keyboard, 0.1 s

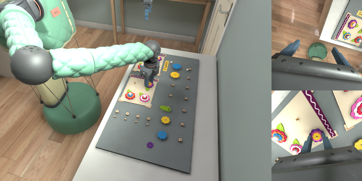R 75 704 736, 1 100 0, 62 0 79, 33. L 82 531 1193, 0 100 0, -21 0 -98, 110. Camera 739, 0 72 69, 100 0 0

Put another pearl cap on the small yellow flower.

R> r2
